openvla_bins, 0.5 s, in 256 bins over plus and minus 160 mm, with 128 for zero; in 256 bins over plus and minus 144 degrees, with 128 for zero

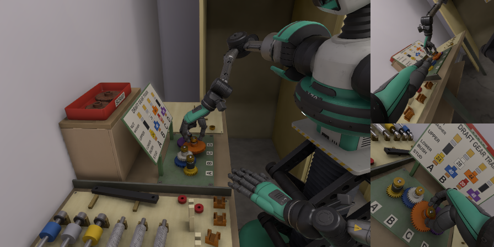R 35 57 898, 4 88 48, -100 6 -3, 31, tips 15 23 124, 24 69 125, 6 69 125, -10 42 58, -22 41 52. L 195 224 623, -20 59 78, 47 75 -45, 30, tips 55 -104 74, 27 -144 97, 4 -153 102, -17 -145 98, -40 -122 85. Base. Camera 547, -3 -88 -47

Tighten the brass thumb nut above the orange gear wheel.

129 128 128 127 95 110 82 128 128 128 128 128 128 129 129 128 128 127 132 128 127 131 128 128 128 128 128 128 80 128 128 128 128 128 128 128 128 128 128 128 128 128 128 128 128 128 128
